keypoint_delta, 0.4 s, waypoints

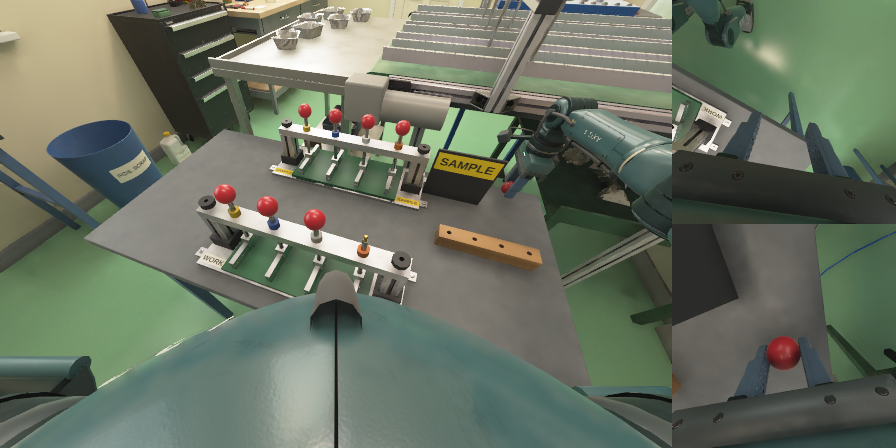R 488 432 470, 0 100 0, 35 0 94, 35. L -473 246 136, 0 100 0, -100 0 0, 54. Base. Head 0 52. Camera 477, 0 78 62, 100 0 0

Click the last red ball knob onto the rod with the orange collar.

R480395490515501532490501467 L500500500 B500500500
